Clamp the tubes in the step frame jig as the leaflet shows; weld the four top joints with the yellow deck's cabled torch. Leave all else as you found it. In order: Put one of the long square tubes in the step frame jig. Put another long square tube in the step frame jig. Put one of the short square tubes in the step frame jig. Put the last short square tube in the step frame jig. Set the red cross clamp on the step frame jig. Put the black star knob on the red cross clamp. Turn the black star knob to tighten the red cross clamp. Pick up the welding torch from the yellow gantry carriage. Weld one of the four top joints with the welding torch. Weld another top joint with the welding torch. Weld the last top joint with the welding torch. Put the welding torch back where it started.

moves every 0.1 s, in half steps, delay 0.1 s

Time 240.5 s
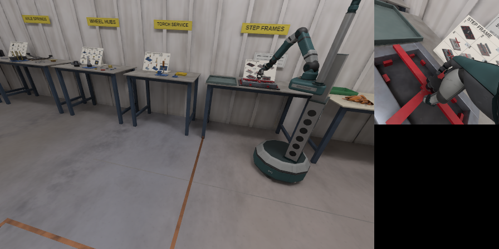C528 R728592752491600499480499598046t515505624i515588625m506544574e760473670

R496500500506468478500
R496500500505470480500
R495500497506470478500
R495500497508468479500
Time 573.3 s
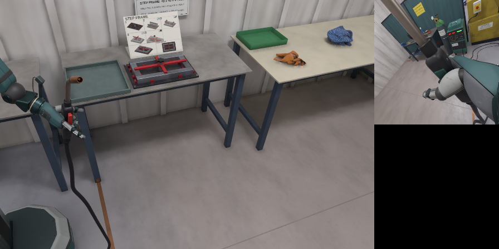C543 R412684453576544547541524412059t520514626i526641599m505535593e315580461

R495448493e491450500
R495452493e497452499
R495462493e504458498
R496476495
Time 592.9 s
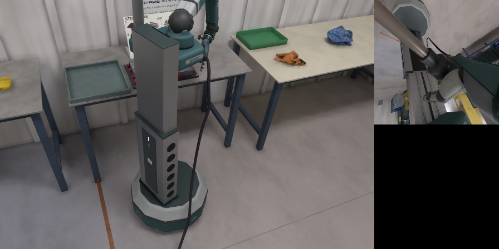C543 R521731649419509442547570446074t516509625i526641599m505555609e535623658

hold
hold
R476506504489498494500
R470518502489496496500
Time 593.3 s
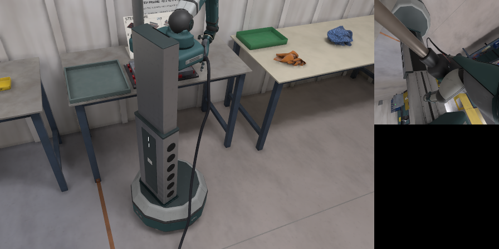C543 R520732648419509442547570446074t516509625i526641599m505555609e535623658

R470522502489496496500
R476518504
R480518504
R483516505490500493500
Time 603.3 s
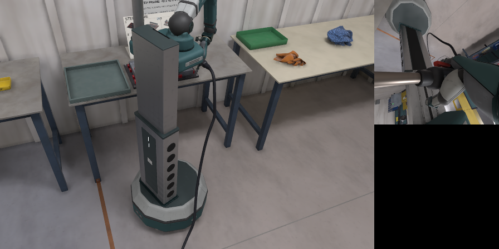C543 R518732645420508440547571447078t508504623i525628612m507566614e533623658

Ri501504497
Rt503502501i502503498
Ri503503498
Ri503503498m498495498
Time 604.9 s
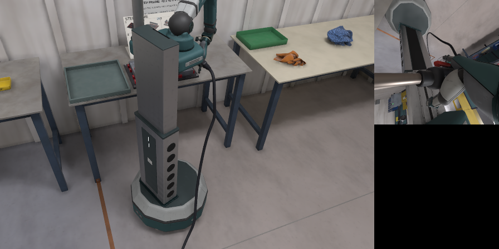C543 R518732645420508440547571447087t506504623i528642599m508569614e533623658

Rt510520501
Rt509515501
Rt506505501
Rt504501501
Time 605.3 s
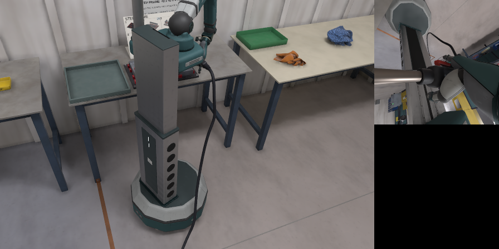C543 R518732645420508440547571447077t510516624i528642599m509573619e533623658

hold
hold
hold
hold
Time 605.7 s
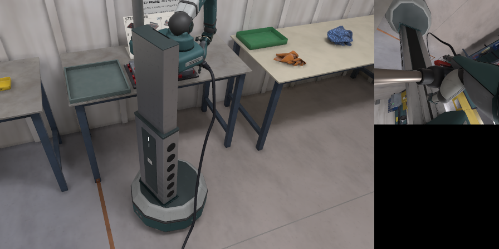C543 R518732645420508440547571447080t510513624i528642599m509573619e533623658

hold
hold
R489494509492502491500
R497494508492506491500
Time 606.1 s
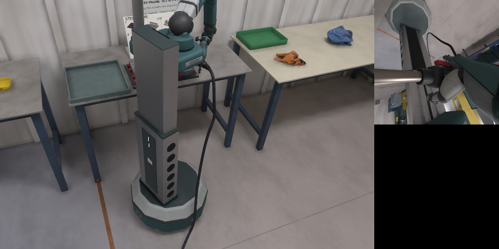C543 R518732645420508440547571447080t510513624i528642599m509573619e534623657

R508494509492510491500
R518492507493514490500
R527492508493518488500
R532492508493520488500
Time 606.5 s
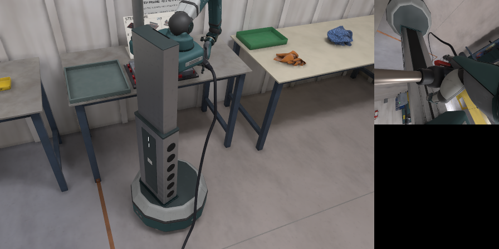C543 R525732645414510449542571443080t510513624i528642599m509573619e541622654

R534492509493520488500
R535492511493520488500
R538492512491520489500
R538492512491520489500
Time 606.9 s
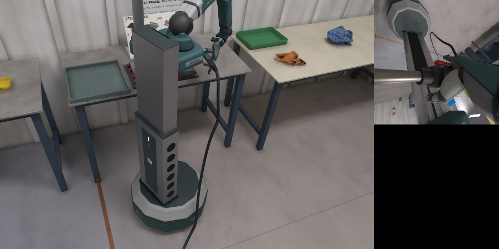C543 R536731645408513463535570438080t510513624i528642599m509573619e550622648

R540492511491520489500
R542494510492518491500
R543496509492518491500
R544496507489520490500
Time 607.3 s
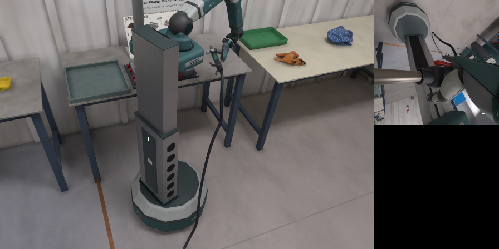C543 R550731644404516478527570434080t510513624i528642599m509573619e558624641

R543496503489520490500
R540498502489520490500
R542498501490518491500
R541500499490518491500
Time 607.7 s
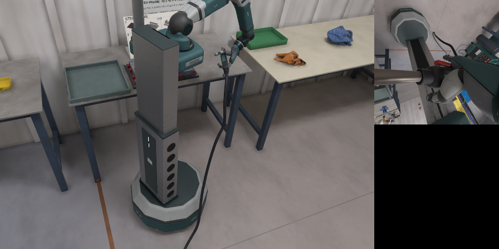C543 R561732641402519490520569431080t510513624i528642599m509573619e566625633

R540502498488518492500
R540502496488518492500
R540502496488518492500
R539504494488518492500
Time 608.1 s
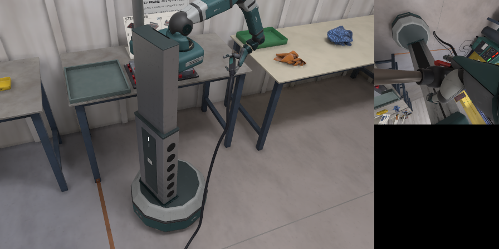C543 R573733636403522503513569428080t510513624i528642599m509573619e572628625

R538504492486518493500
R540504491486518493500
R540504491487518495500
R540506491487516495500
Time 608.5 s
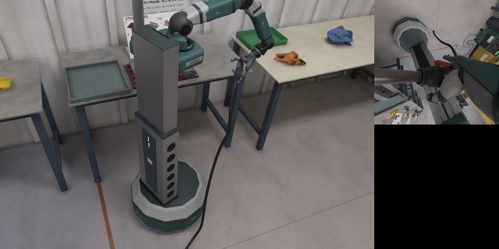C543 R584735630405525516505567426080t510513624i528642599m509573619e577633617

R541506493487516495500
R538506492487516495500
R537508490487516495500
R536510488488516497500
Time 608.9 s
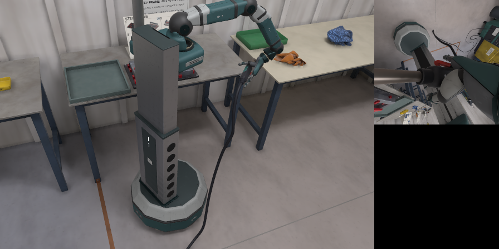C543 R594738624408528527499567425080t510513624i528642599m509573619e581638610

R536512487486516498500
R533514486486516498500
R530518484488516497500
R527520482488514499500
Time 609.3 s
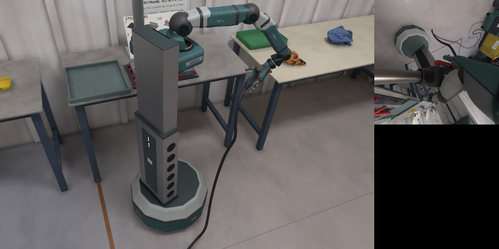C543 R604743615413531537492566425080t510513624i528642599m508572619e584645602

R522522480487514499500
R519526479487516499500
R516528478487514501500
R512528477487514501500
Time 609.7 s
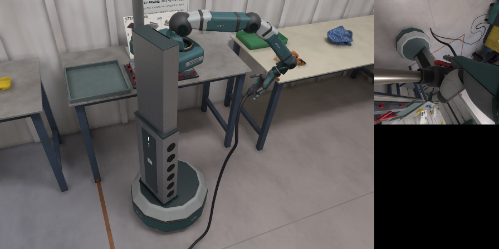C543 R609749606417532545485565426080t510513624i528642599m508572619e586654594

R507528475487514501500
R504530474489514500500
R504532474489514500500
R505532476488514503500
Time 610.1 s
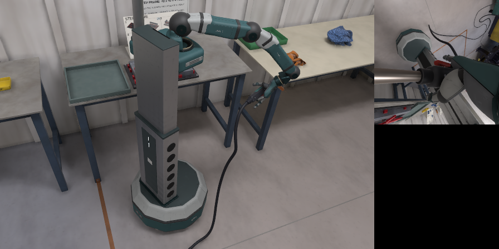C543 R611756597422534553479565427080t510513624i528642599m508572619e586661587

R505532476488514503500
R504532474490512502500
R506526478490512502500e487536486
R504522485490510502500e487534490
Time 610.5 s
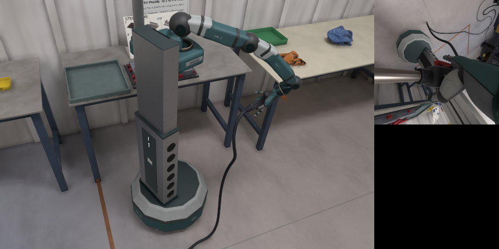C543 R612763587427534559472564429079t511513624i528642599m508572619e584672580

R502510499e489522500
Re491508510
Re494500516
R500496520488502503500e496498515
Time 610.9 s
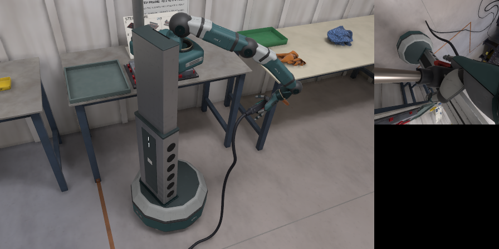C543 R613765585429535561471564429079t511513624i528642599m508571619e583675578

Re496498515
R499494518488500503500e495500513
R499496518
R499494518488500503500
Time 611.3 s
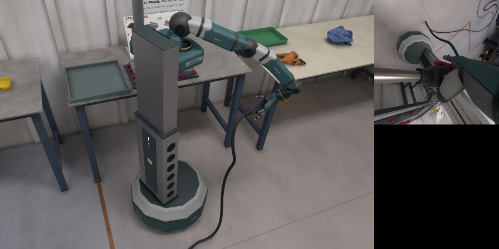C543 R613766585429536561471564429079t511513624i528642599m507571619e583674578

hold
hold
hold
hold
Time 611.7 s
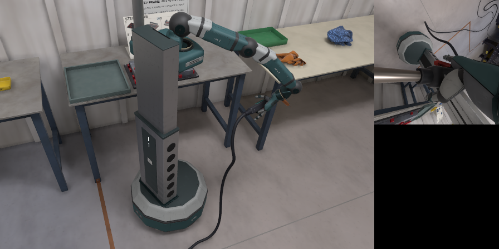C543 R613766585429536561471564429079t511513624i528642599m508571619e583674578

hold
hold
R499498518
R499504518
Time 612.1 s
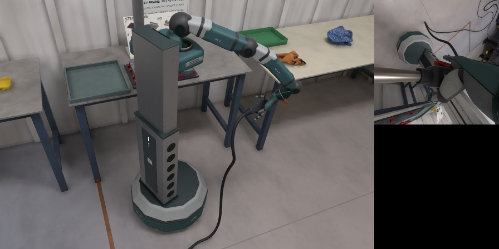C543 R613766585430536561470563428079t511513624i528642599m507571619e583674578

R499512518e504506514
R499520518e502520514
R501524517e501528513
R500530515e499538512
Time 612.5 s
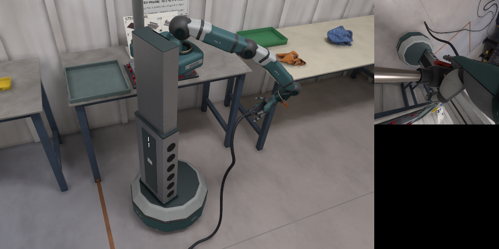C543 R613771585430537561470563428079t511512624i528642599m507571618e584678578

R498538516e500540511
R500544515e500546511
R500550515e499552512
R499554513e496562511
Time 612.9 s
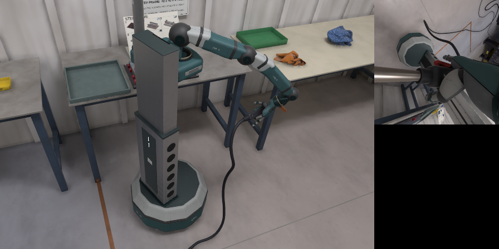C543 R613781586430537561470563428079t512512624i528642599m507571618e583688578

R499556513e496566511
R499552513e498560510
R501544513e500546511
R499544513e500546511
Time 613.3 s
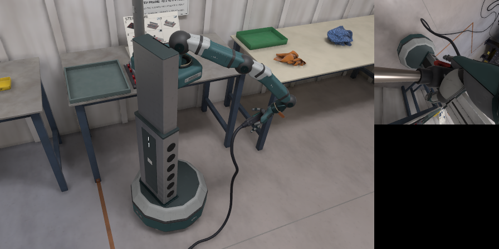C543 R613793586430537561470563428079t512512624i528642599m507571618e583701578

R499542513e500546511
R499542513e500546511
R501542513e502544510
R501544513e500546509
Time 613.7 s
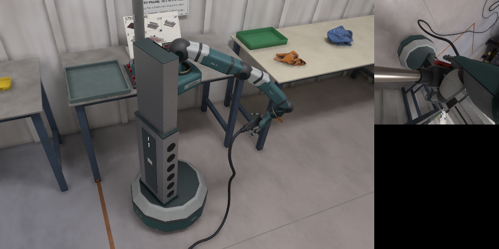C543 R613804586430537561470563428079t512512624i528642599m507571618e583711578

R501544513e500548511
R499544513e500548511
R499544513e500548511
R500542515e502542510
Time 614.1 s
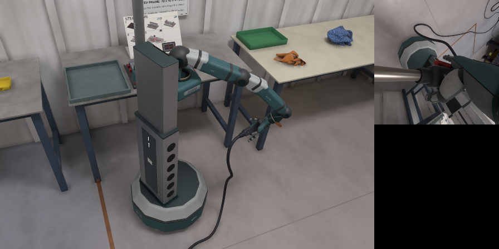C543 R613813585430537561470563428079t512512624i528642599m507571618e583721578

R500542515e500544511
R500542515e500546511
R500544515e500550511
R500544515e500550511
